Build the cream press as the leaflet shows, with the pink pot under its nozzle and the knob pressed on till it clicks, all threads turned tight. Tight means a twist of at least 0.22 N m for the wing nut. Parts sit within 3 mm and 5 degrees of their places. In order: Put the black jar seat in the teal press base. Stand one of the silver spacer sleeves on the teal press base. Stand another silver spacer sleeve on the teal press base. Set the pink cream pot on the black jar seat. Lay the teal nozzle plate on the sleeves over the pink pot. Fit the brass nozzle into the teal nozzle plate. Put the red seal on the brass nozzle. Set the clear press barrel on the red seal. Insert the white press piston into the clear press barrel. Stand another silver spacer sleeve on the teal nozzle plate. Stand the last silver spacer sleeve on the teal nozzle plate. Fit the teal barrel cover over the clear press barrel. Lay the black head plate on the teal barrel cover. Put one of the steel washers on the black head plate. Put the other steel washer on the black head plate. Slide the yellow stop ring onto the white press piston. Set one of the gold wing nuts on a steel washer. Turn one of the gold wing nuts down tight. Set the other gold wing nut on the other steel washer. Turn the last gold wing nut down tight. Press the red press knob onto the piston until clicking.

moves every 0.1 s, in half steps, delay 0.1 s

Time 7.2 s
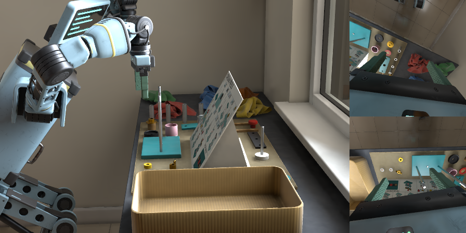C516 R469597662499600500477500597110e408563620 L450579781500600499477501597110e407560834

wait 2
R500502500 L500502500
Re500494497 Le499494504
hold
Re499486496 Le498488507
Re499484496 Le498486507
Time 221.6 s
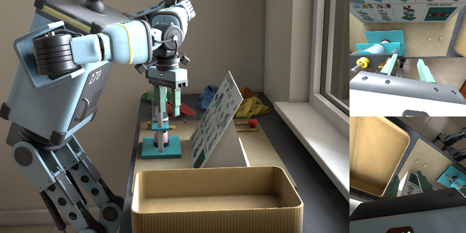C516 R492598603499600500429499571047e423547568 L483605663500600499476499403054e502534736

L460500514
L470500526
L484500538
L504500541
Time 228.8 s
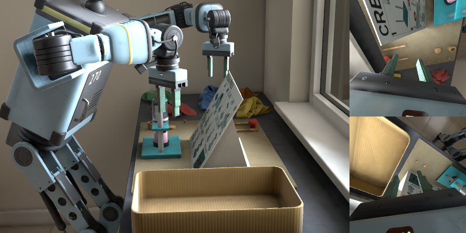C516 R492598603499600500429499571047e423547568 L542604736499600500407499537050e506549804

L570580538500490497500
L572580536500492497500
L572582536500492500500
L570582535500490500503
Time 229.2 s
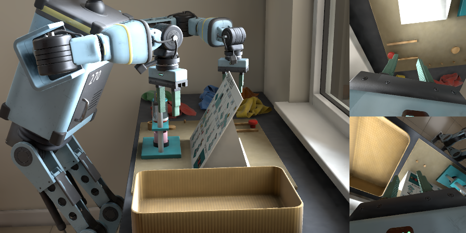C516 R492598604499600500429499571047e423547568 L557621745499600501405499531050e507558802

L570580535500490497500e510534473
L569578533500490497500
L560572528500492497500
L546566522499494499500
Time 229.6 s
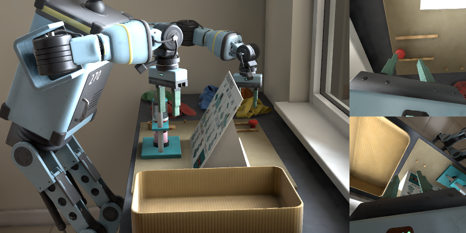C516 R492598604499600500429499571047e423547568 L571639753499600501403499524053e510567795

L530546510
L514528503
L506512500
L500504500
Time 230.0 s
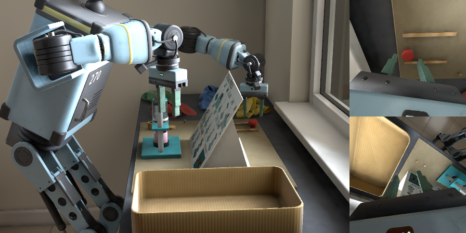C516 R492598603499600500429499571047e423547568 L574646755499600500403499523053e510571791

hold
hold
L500504500
L501512499
L501522499
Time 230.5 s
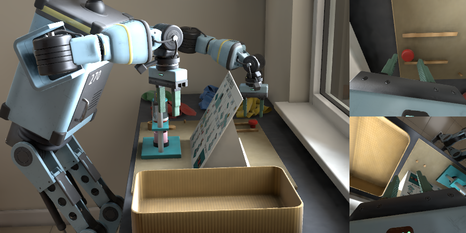C516 R492598603499600500429499571047e423547568 L575646755500600500403499523053e510572791

L500526500
L500528500501500499500
L500528500
L499522499
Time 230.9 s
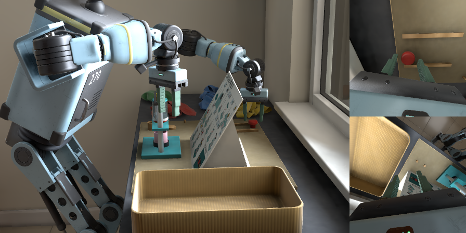C516 R492598604499600500429499571047e423547568 L575652755500600501403500523053e510575789

L499514499
L500506500
hold
hold
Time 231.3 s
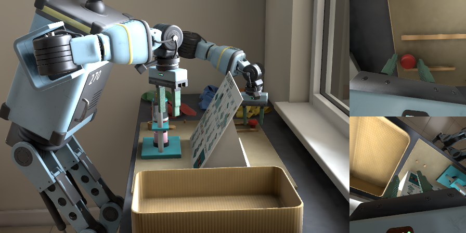C516 R492598603499600500429499571047e423547568 L574655755500600501403500523053e510576789

L500500500500500500460
L500500500500500500460
L500500500500500500460
L500500500500500500461
hold
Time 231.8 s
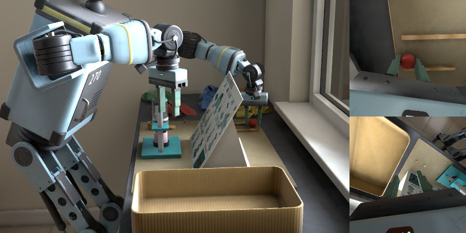C516 R492598603499600500429499571047e423547568 L574655755500600501403500523036e510576789

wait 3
L500486500
L496470499
L489446494500504500500
L480426488499510501500
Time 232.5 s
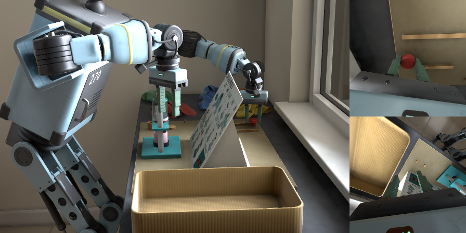C516 R492598603499600500429499571047e423547568 L574651755500600501403500523036e510572792

L472408483499520501500
L463400480501530501500
L459396475501534501500e494442525
L458398474500532503500e493446521
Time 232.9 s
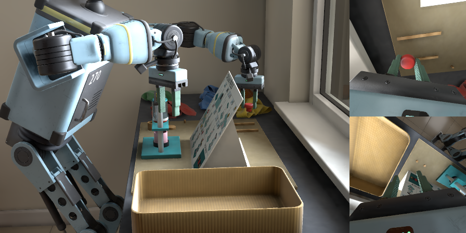C516 R492598604499600500429499571047e423547568 L568630751500600501408500539036e509561799

L455400471500530503500e493452515
L452404468499530501500e494452508
L444412462500532500500e493456507
L433426457500532500500
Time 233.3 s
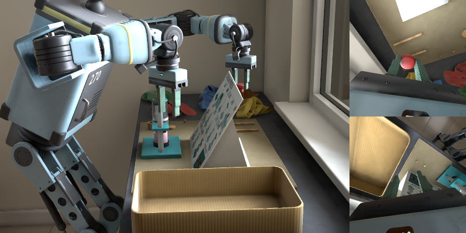C516 R492598603499600500429499571047e423547568 L558609744501600500419500559036e507551801

L420448449500532503500
L414458444499534501500
L409474441500534500500
L407480439500530500500
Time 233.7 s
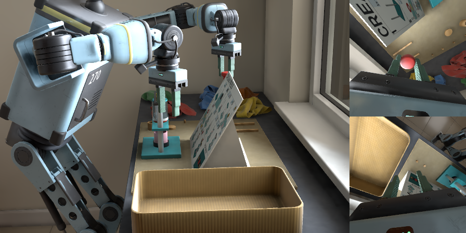C516 R492598603499600500429499571047e423547568 L541598732501600500437501578036e507546800

L406486438500530503500
L406486438500530503500e509480461
L405488439500530500500
L405486439500530500500
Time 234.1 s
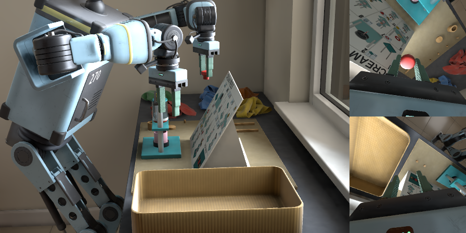C516 R492598604499600500429499571047e423547568 L521594718501600500456500590036e509543793

L407486439499530501500
L407486439499530501500
L406488441500530500500e504480427
L407490442500528500500e501478426
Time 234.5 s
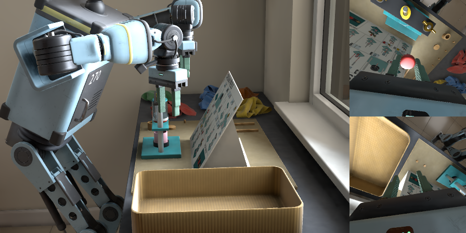C516 R492598604499600500429499571047e423547568 L501591705501600499477501597036e511539779

L419496448499526501500e499486434
L434502458499524501500
L458508474500514500500
L479512487
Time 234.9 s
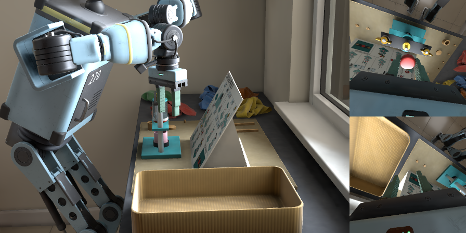C516 R492598603499600500429499571047e423547568 L485591694501600499496501600036e510537766

L493506496
hold
L500500500
hold
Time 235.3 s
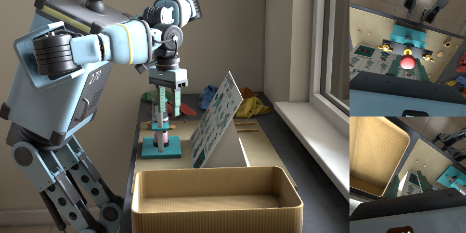C516 R492598604499600500429499571047e423547568 L483592693501600499496501600036e510538765

hold
L500504500501502501500
L500508500
L500510500500502503500
L499512501
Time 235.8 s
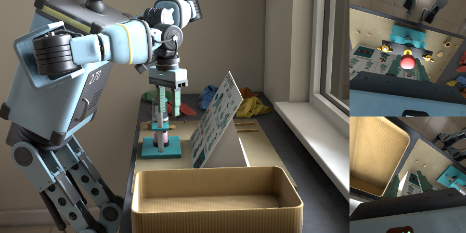C516 R492598603499600500429499571047e423547568 L483593693500600499497501600036e511539765

L500512503500500500500
L501508501
L500504500
hold
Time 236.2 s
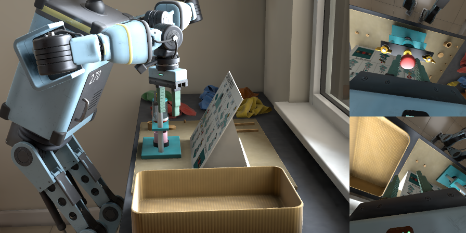C516 R492598603499600500429499571047e423547568 L483595693500600499497501600036e511540765

hold
hold
L500504500
L500508500
L500512500
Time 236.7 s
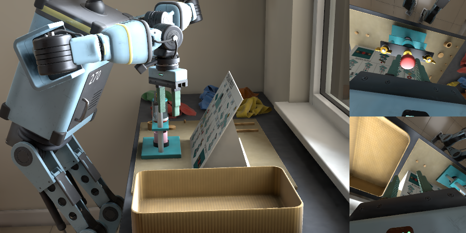C516 R492598603499600500429499571047e423547568 L483596693500600499497500600036e511540765

L500514500
L500516500
L500522500
L500524500
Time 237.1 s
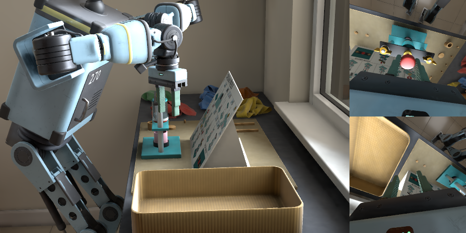C516 R491598604499600500429499571047e423547568 L483597693500600499497501600036e511541765

L500526500
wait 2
L500522500
L500518500
L500510500
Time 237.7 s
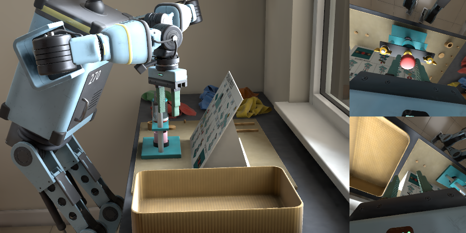C516 R491598604499600500429499571047e423547568 L483597693500600499497501600036e511541765

L500502500
L500498500
L500494500
hold
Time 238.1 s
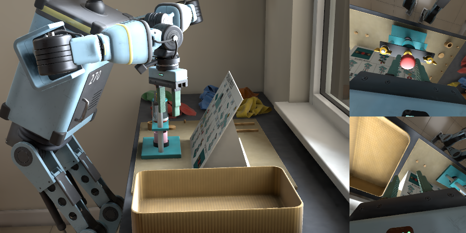C516 R492598603499600500429499571047e423547568 L483597693499600500497500600036e511541765

hold
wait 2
L501502501
hold
L499502501
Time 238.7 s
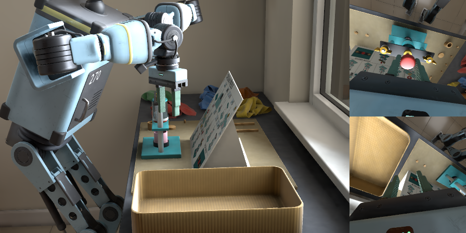C516 R492598603499600500429499571047e423547568 L483596693500600499497501600036e511541765

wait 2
L500500500
hold
L500500500500498503513
hold
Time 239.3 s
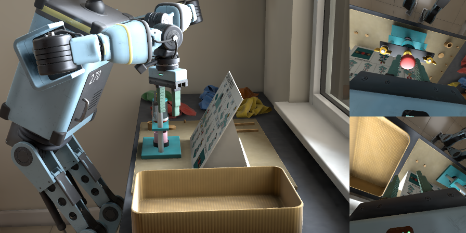C516 R492598603499600500429499571047e423547568 L483597693499600499497501600040e511541765

L500500500500500500500
hold
L500498500
L500488500
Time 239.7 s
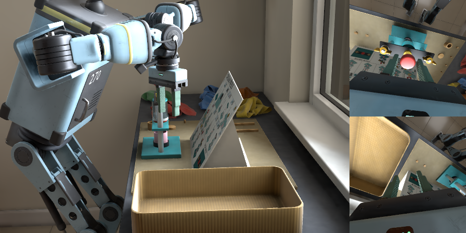C516 R492598603499600500429499571047e423547568 L483596693499600499497501600049e511541765

L501476501
Re500502500 L500458508e494472511
L498444521e490462521
L495448547
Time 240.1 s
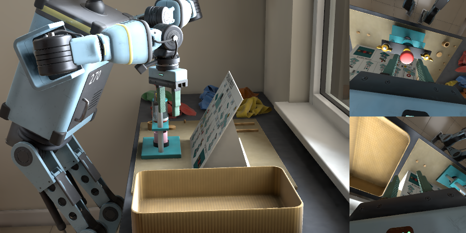C516 R492598603499600500429499571047e423547568 L483588695499600499497501600049e510536768

L495464572
L496478590
L496490593
L496496573
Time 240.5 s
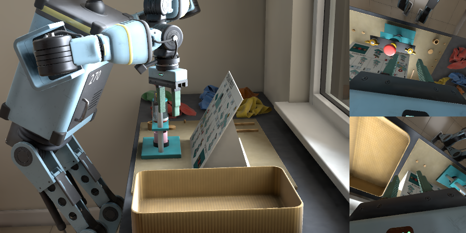C516 R492598604499600500429499571047e423548568 L482582713499600499497501600049e508535785

L495500547
L497500523
hold
hold
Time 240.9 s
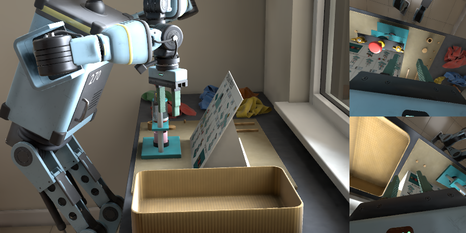C516 R492598603499600500429499571047e423548568 L481582719499600499497501600049e507536792

hold
hold
hold
hold
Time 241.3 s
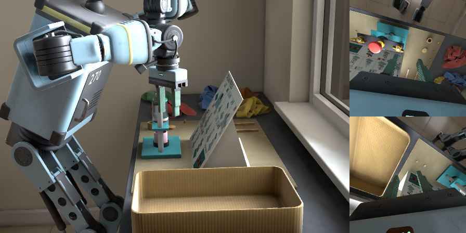C516 R492598604499600500429499571047e423548568 L481582719499600499497501600049e507536792

hold
hold
hold
hold
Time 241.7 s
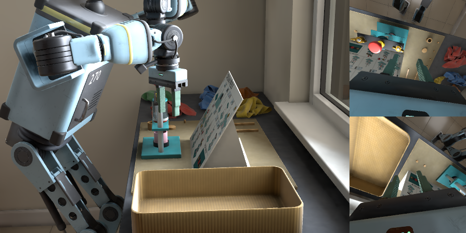C516 R492598604499600500429499571047e423548568 L481582719499600499497501600049e507536792

done
